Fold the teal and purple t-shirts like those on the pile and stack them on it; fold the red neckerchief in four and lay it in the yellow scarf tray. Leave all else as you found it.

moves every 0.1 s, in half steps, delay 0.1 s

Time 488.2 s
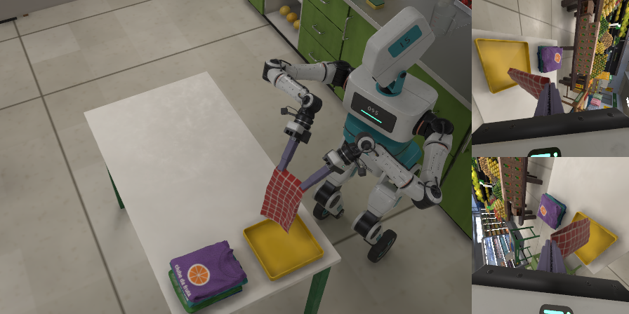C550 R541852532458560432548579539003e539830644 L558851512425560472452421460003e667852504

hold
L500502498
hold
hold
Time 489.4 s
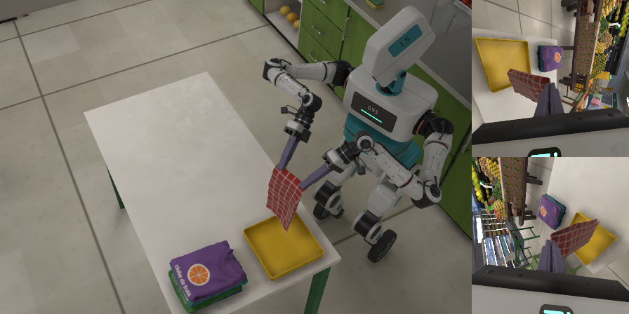C550 R540851532458560432548579539003e539830645 L558851512425560472452421461003e666852505

hold
hold
hold
hold
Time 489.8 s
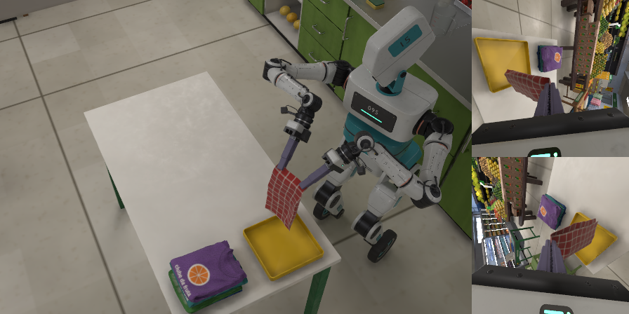C550 R540851532458560432548579539003e539830645 L558851512425560472452421461003e666852505

R504500499 L505500497
R511500495500502500500 L507500495500502500500
R518500490500504500500 L514500490500504500500
R522500489500506500500 L518500486500506500500
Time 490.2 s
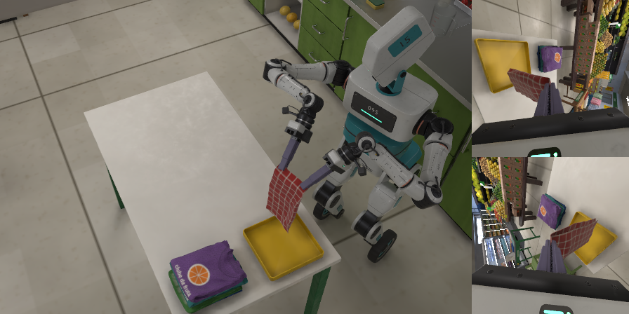C550 R542851532457560432548579539003e539830644 L559851512424560473452421461003e667852504

R526500488500506500500 L520500485500506500500
R528500488502506500500 L522500485500506500500
R528500488502508500500 L523500483500506500500
R528500486500508502500 L523500483500508498500
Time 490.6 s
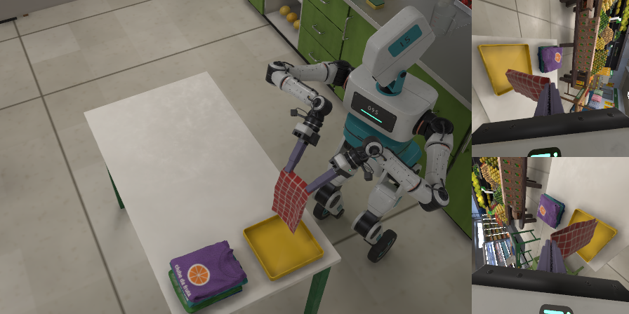C550 R548851529454560434550578537003e542828638 L564851508423559476451421464003e672854502

R528500486500508502500 L523500483500508498500
R528498488500506500500 L523500483500506500500
R530500488500506500500 L523502483500506500500
R530502488500508500500 L523502483500508500500
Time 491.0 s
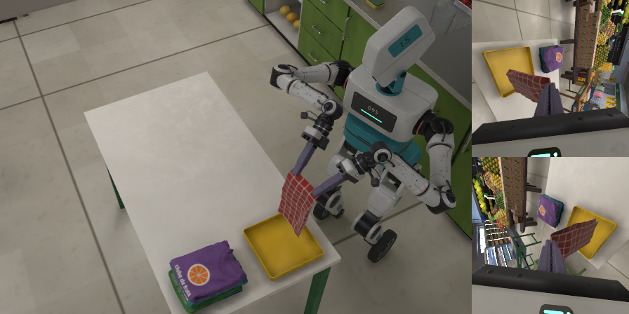C550 R554851526450559437552579533003e546826630 L569851504422560480448421466003e679855501

R530502488500508500500 L525502483500508500500
R528502488500508500500 L524502485500508500500
R526504489500506500500 L520502487500508500500
R524504489500506500500 L518502486500506500500
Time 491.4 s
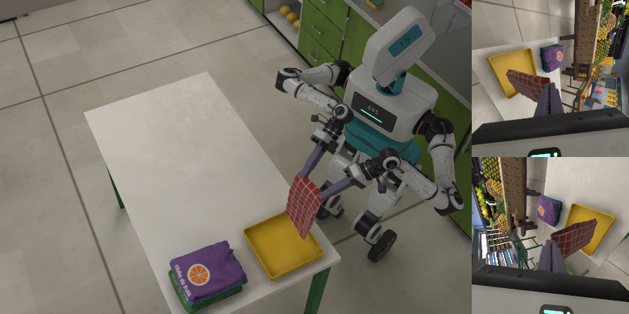C550 R560852523446559440553579530003e550824623 L574851501421559485447421470003e685857500

R519502493 L514504490500504498500
R513500496500504500500 L511502493
R504500499 L505500497500502500500
hold
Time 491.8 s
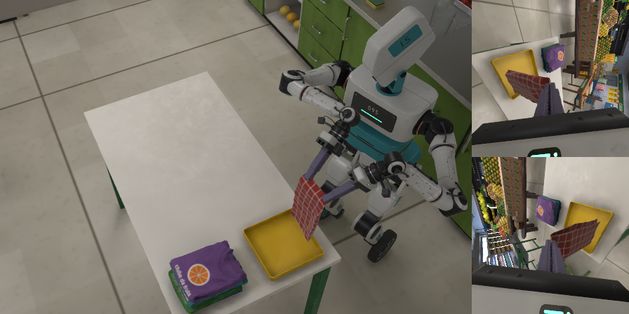C550 R564852522444559442554579528003e554824618 L577852499421560487445421471003e689857500

hold
hold
hold
hold
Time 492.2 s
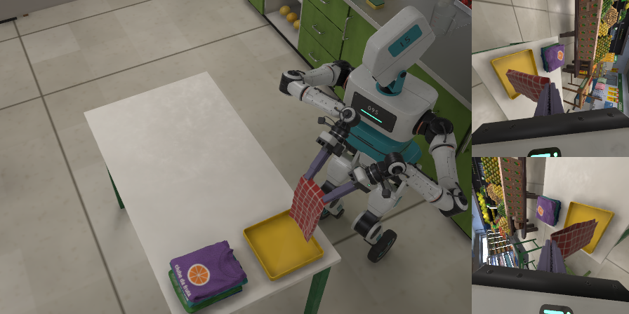C550 R564852522444559442554579528003e554824618 L576852499421559488445421472003e689858499

hold
hold
hold
hold
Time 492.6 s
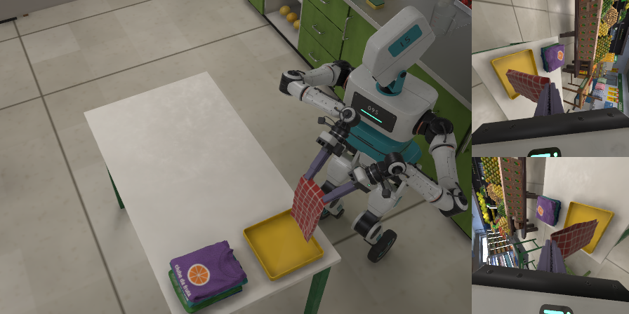C550 R564852522444559442554579528003e554824618 L576852499421559488445421472003e689858500

hold
hold
R502504500 L502504500
R504508501 L504508501
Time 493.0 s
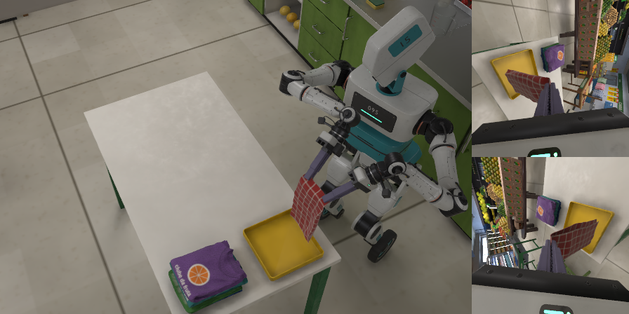C550 R564852522444559442554579528003e554824618 L576852499421559488445421472003e689858500

R504512499e500498502 L504512501
R504514499 L504516501
R504516501500500498500 L504520501
R504522501 L504520501
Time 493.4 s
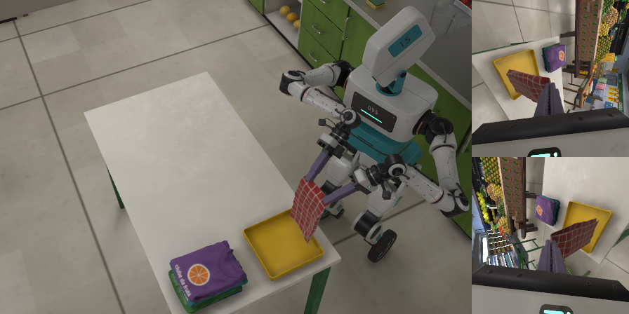C550 R565855522444559442554579528003e554824618 L577855499421559487445421472003e691859500

R502526500 L500524500
R500528498500498500500 L498528498
R494530497 L494530497
R489530494 L491532495
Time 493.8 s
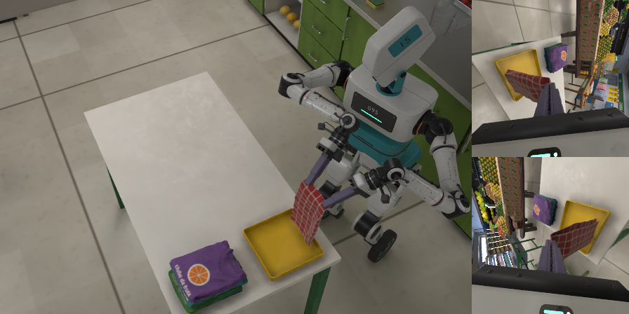C550 R565861522445560441554579529003e553826618 L577861499421559488445421472003e693862500

R485530492 L487528492
R481526491 L483526490
R479522489 L479524489
R475522488 L475522488
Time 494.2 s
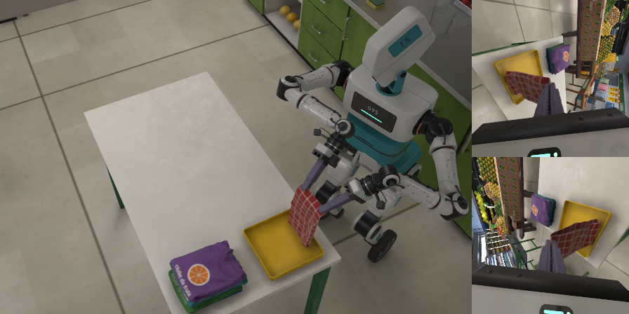C550 R561867520445560441555579529003e552830618 L574867497421560488445421472003e693865500

R475522488 L475524488
R479522489 L477522489
R479522489 L479522489
R477522489498500502500 L477522489
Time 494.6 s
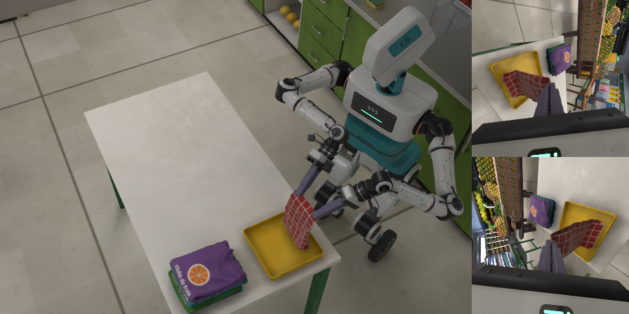C550 R556872517445560441555579529003e551833618 L569872494421560488445421472003e689867501

R477524489 L477522489500498502500
R477522489 L477522489
R477520489 L477522489
R477522489e498506502 L477522489
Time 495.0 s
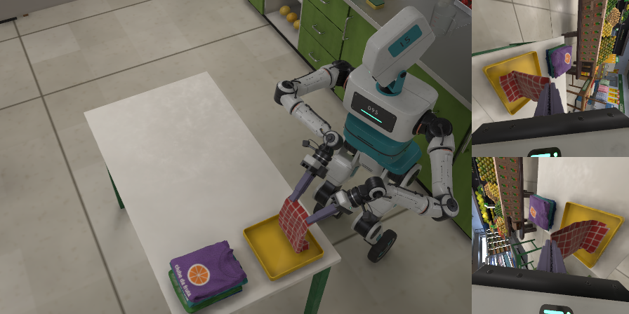C550 R551877515445559441554579528003e550837619 L564877492420559487446421471003e686869502

R475524490 L477522491500500502500
R477522491500500502500 L477522489
R479524489 L477522489
R479522489 L477522489498500500500
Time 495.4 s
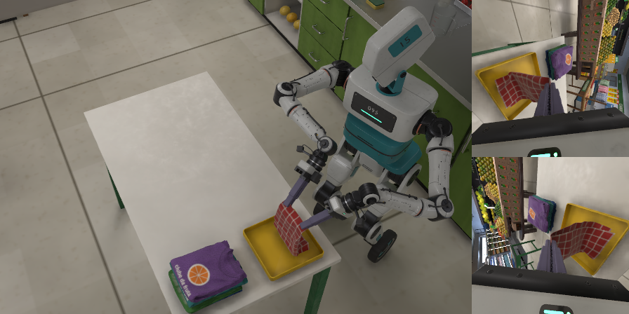C550 R546882512444558441553580528003e549839619 L558882490420558487447420471003e682871503

R477522489498500500500 L479522489
R477522489 L477522489
R477522489 L477524489500500502500
R479522489500500502500 L477524491
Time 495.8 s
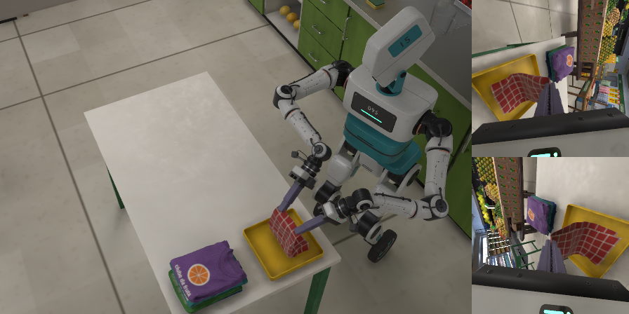C550 R541887510444558441553580528003e549842618 L553887487420558487447420472003e678873504

R479524491 L479524491
R479522491 L479522491
R479522491 L481522491
R483520492 L481520491
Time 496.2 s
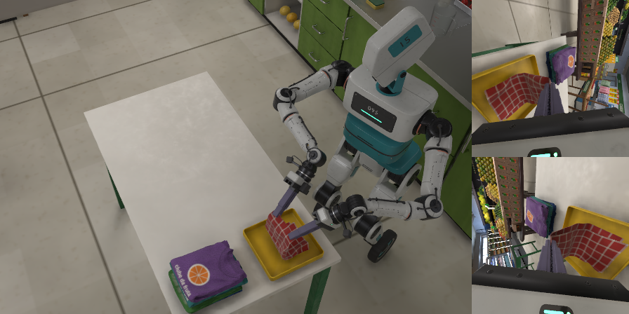C550 R536892508443557441553580528003e549846618 L549892485419558487447420472003e675874506

R485518492 L485518492
R487516494 L487516494
R488514496 L488514496
R490512497 L493512495
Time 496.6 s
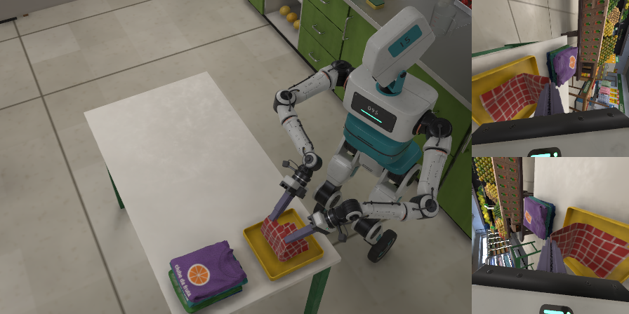C550 R533896506443557441553580528003e549848617 L545896484419557487447420472003e671876507

R492510497 L494508497
R496508497 L494506499
L498504500
hold
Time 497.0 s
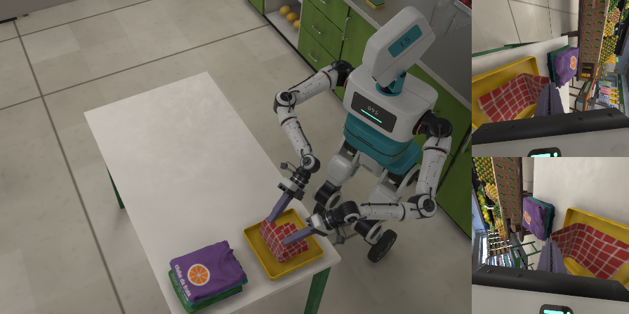C550 R531898506443557441553581528003e549850617 L544898483419557487447420472003e670876508

hold
L500500500
hold
R498500500 L498500500
R494500497 L494500497
R490500497 L490500497
